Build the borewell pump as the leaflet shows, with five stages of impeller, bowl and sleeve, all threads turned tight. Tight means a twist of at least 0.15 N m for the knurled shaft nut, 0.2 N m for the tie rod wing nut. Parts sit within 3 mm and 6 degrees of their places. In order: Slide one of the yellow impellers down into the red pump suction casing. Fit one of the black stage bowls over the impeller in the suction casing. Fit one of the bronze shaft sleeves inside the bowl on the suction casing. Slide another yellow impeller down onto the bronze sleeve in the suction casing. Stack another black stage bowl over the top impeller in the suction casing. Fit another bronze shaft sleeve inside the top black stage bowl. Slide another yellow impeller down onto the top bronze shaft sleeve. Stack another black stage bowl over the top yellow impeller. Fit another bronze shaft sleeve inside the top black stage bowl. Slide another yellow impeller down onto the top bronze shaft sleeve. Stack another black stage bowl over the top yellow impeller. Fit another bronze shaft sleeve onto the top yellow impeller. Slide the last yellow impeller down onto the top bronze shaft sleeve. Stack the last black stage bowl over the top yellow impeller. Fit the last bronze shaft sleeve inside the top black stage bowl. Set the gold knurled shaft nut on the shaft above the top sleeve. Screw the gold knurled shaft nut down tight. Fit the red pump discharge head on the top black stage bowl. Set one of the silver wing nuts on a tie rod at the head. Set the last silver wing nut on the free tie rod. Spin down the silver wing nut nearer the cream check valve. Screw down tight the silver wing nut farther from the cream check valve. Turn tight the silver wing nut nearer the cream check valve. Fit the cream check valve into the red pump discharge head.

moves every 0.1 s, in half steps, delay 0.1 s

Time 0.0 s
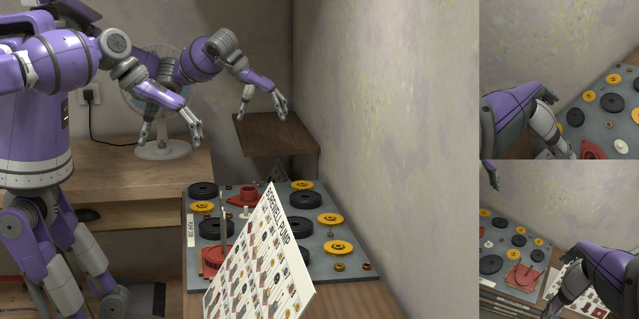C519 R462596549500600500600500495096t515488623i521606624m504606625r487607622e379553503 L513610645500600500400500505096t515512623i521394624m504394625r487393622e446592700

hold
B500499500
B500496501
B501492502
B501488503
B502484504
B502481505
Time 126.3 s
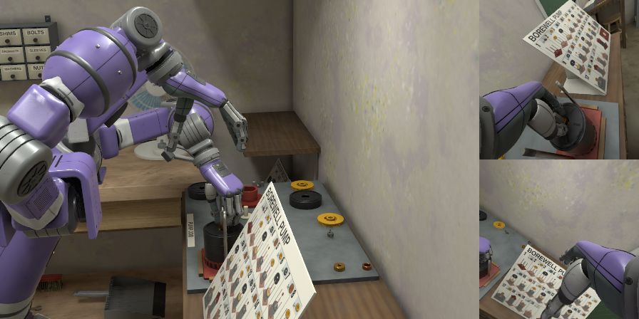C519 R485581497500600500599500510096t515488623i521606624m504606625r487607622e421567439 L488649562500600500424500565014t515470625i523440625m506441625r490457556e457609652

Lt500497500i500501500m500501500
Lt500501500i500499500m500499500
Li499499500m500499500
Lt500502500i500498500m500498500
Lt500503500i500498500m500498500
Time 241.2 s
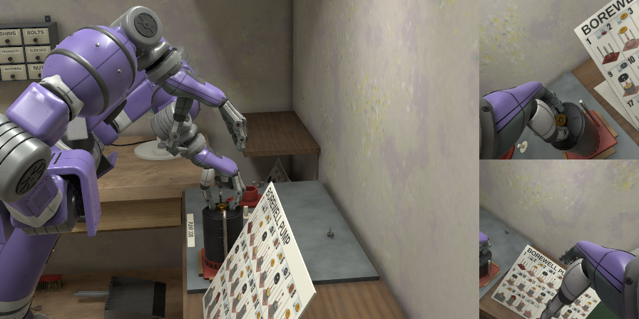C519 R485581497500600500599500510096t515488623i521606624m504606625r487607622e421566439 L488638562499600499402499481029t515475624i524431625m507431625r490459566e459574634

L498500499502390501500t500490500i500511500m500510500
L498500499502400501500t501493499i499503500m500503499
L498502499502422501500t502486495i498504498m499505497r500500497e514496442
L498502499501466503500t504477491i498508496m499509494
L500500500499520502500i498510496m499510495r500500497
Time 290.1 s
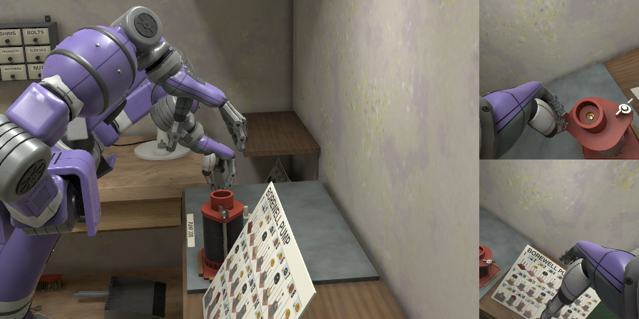C519 R485581497500600500599500510096t515488623i521606624m504606625r487607622e421566439 L486634577500600500410500456006t516464624i524443625m507443626r490457555e457579641

L500506500
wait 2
Lt500489497i499505498m499506498
Lt500501500i500501500m500501500
Li500499500m500499500
Lt500501500i500498500m500498500
Lt500502500i500497500m500497500
Lt500502500i500497500m500497500
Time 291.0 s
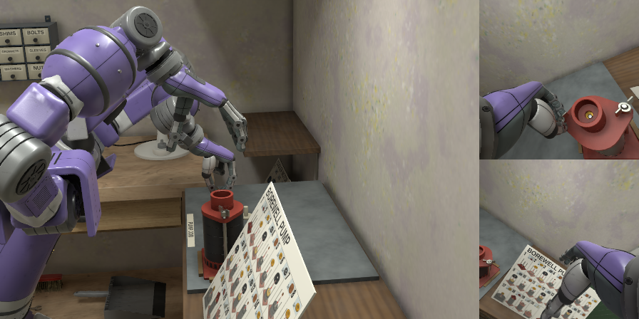C519 R485581497500600500599500510096t515488623i521606624m504606625r487607622e421566439 L486636577500600500410500455011t516467624i525441625m507442625r490457555e458579640

Lt500505500i499494500m500492500r500501504
Lt499503500i499496500m500494500r500501505
Lr500501505
Lr500501506
L500492500m499501500r500501505
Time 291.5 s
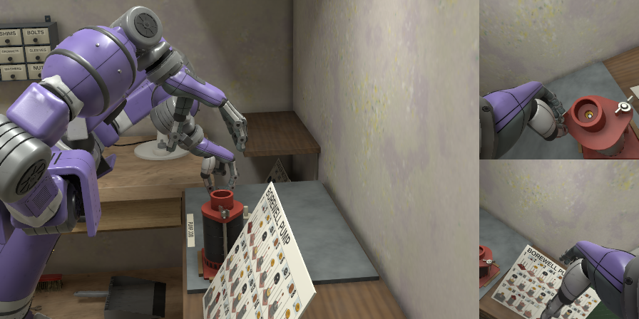C519 R485581497500600500599500510096t515488623i521606624m504606625r487607622e421566439 L486636577500600500410500455021t515471624i524435625m507434626r490458561e458579640

L500476500r500501504
L497460501e485476502
L492448504e478470504
L487454507501508504500
L489474507501522509500
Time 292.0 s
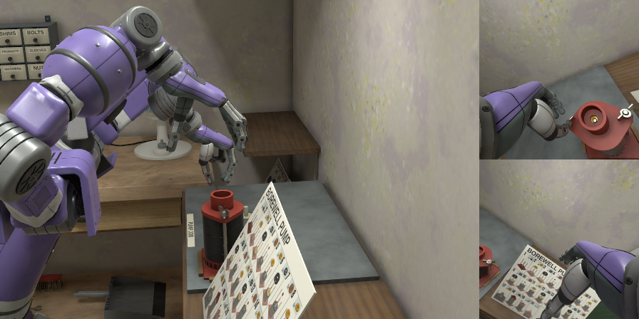C519 R485581497500600500599500510096t515488623i521606624m504606625r487607622e421566439 L485627577500600500410500456021t515471624i524435625m506435626r490460565e455575641

L489488507500532513500
L487494508500534515500
L484496510500534515500
L482496511500534515500
L479498512500534515500
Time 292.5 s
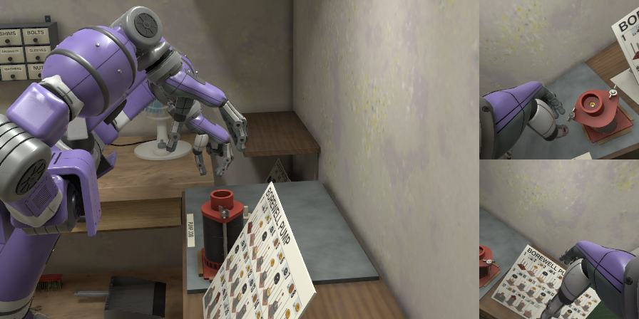C519 R485581497500600500599500510096t515488623i521606624m504606625r487607622e421566439 L481624580488599502402489484021t515471624i524435625m506435626r490460566e450578649

L479498512500534515500
L480496510500534515500
L482496511500534515500
L482498511500534515500e484512518
L482498511500534513500
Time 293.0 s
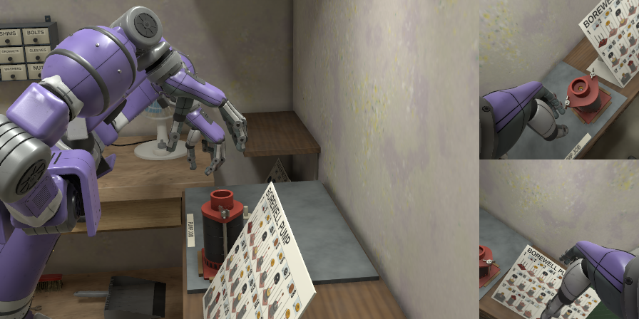C519 R485581497500600500599500510096t515488623i521606624m504606625r487607622e421566439 L475623583476597507404476516021t515471624i524435625m506435626r490460566e445584655

L482498511500532513500
L482498509500528513500
L487498507499520510500
L495498503501510504500
hold
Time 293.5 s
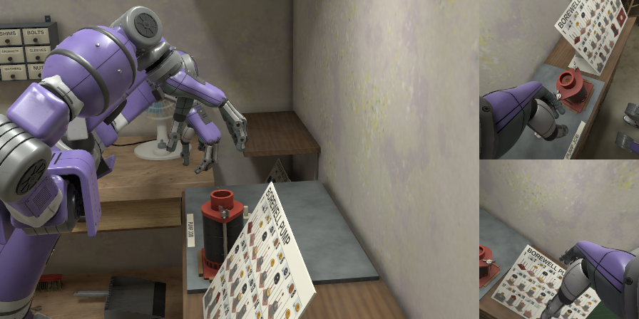C519 R485581497500600500599500510096t515488623i521606624m504606625r487607622e421566439 L471622586469594514414466538021t515471624i524435625m506435626r490460566e443587659

L500500500500500500500
hold
Lt504498500i500495501m500499500
Lt527486497i502475501m501488503r500501507
Lt546468485i503446491m501457503r499492533
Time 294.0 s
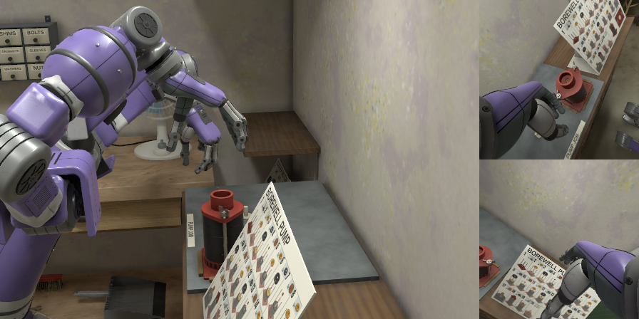C519 R485581497500600500599500510096t515488623i521606624m504606625r487607622e421566439 L471622586469594514414466539022t518470625i524432626m506435626r490460566e443587659

Lt545451469i502436477m499428488r495451553
Lt521444458i500452475m498433478r494407532
Lt495453462r494409500
Lt491476479i500492492
Lt494493496i500499499m499498498
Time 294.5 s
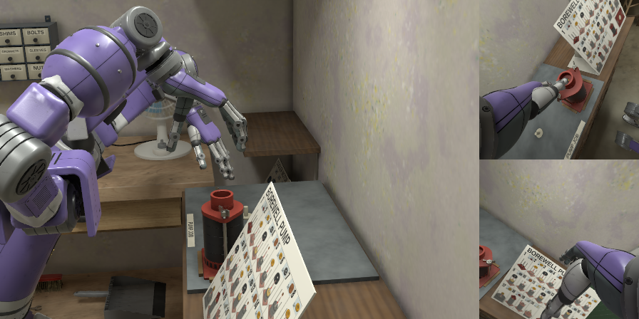C519 R485581497500600500599500510096t515488623i521606624m504606625r487607622e421566439 L471622586469594514414466539029t564402577i526361602m505354609r483368609e443587659

Lt498505507i501507507m499526515r500506504
Lt492512514i502514512m500580512r503554518
Lt483516516i502525517m501602472r506595493
Lt475516512i502520512m501574440r507587452
Lt480509506i501513507r503547443
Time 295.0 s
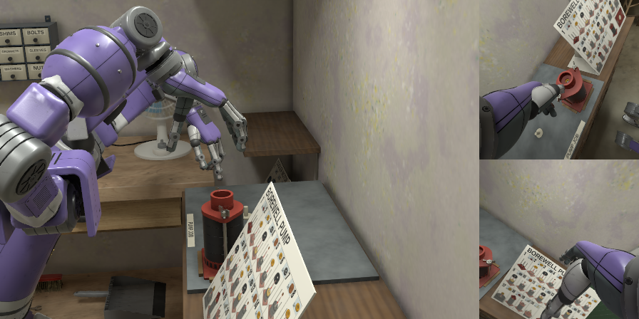C519 R485581497500600500599500510096t515488623i521606624m504606625r487607622e421566439 L471622586469594514414466539000t548413592i528380616m505450604r489439612e443587658

Lt489506501i500507503r501509466
Lt496502499m500499494
Lt500503500r500499494
L501506498r500499495
L501512498
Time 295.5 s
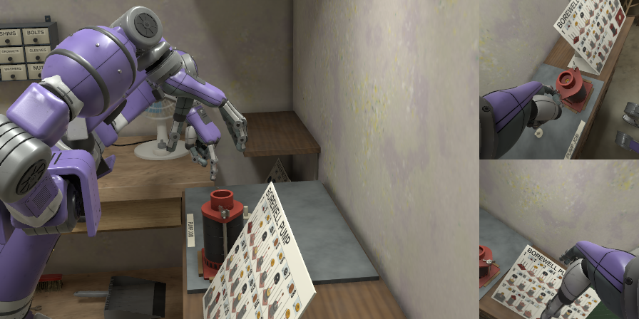C519 R485581497500600500599500510096t515488623i521606624m504606625r487607622e421566439 L471622586469594514414466539000t532421594i529390621m505460564r490463561e443587659

L500524500
L500536500
L500538500
L500530500
L503516509
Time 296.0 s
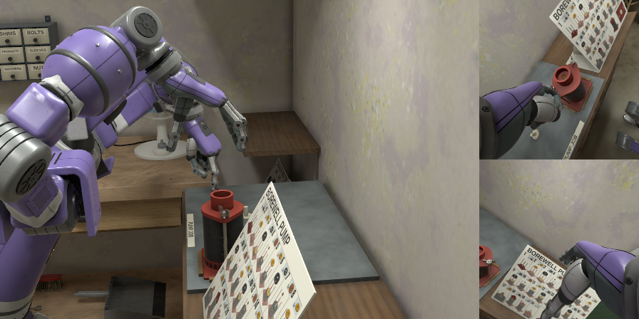C519 R485581497500600500599500510096t515488623i521606624m504606625r487607622e421566439 L471630585469594514414466539000t533422595i529390621m505460564r490463559e444590659

L511506524
L525502527
L538500512e505502497
L537500491e520492483
L526500470e531490474
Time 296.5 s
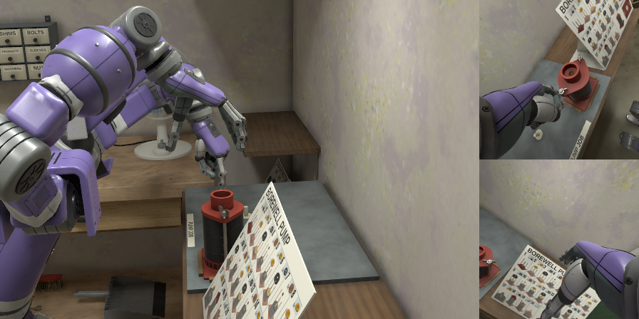C519 R485581497500600500599500510096t515488623i521606624m504606625r487607622e421566439 L476631589469594514414466539000t533422595i529392622m505460564r490463559e442593661

L506500460500500500500i500498499e529486474
L484500464i500497499
L467500479i501498500
L460500500
L467500519i502501501
